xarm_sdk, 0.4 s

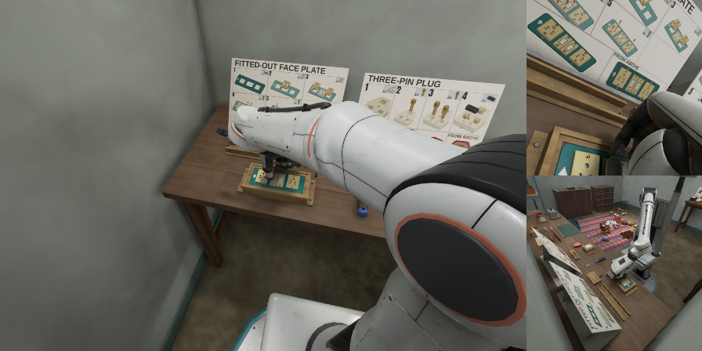R 519 226 42, -6 -6 -100, 92 -40 -3, 0, tips 24 55 154, 27 74 156, 10 62 98, -14 58 87, -31 57 78. Base. Camera 17 172 606, 65 13 -75, 20 -98 0
arm.set_servo_cartesian([519.4, 226.2, 42.2, -178.3, 4.6, 66.7])
arm.set_gripper_position(0)
arm.move_thumb(24.0, 55.4, 154.1)
arm.move_index(26.5, 74.5, 156.3)
arm.move_middle(9.6, 62.1, 97.9)
arm.move_ring(-13.8, 57.9, 86.8)
arm.move_little(-30.6, 57.1, 78.1)
base.move(0.0, 0.0, 0.0)

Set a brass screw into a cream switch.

arm.set_servo_cartesian([516.6, 224.6, 35.7, -178.3, 4.6, 66.7])
arm.move_thumb(24.4, 57.6, 153.5)
arm.move_index(26.3, 73.0, 155.5)
arm.move_middle(9.4, 62.0, 98.0)
arm.move_ring(-13.9, 57.6, 87.1)
arm.move_little(-30.2, 57.0, 78.0)
base.move(0.2, 0.0, 0.0)
